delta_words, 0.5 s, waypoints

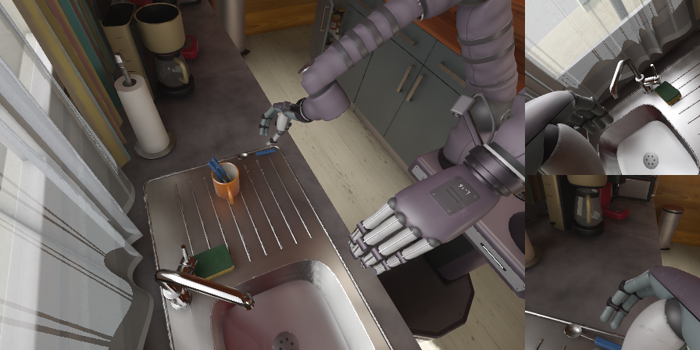R 31 628 588, -45 88 -18, -29 5 96, 30, tips 15 19 140, 24 64 140, 6 65 141, -9 32 70, -22 32 62. L 214 401 180, 0 100 0, 93 0 38, 114, tips 15 24 137, 21 -109 141, 4 -109 141, -13 -110 136, -28 -111 118. Camera 1608, 2 82 58, 100 -3 0

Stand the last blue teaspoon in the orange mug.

R right 26 down 59 away 30 tipaway 10 ccw 1 tipright 27 open 1t500500500i500501500m500500500r500500500l500500500 L right 0 tipaway 0
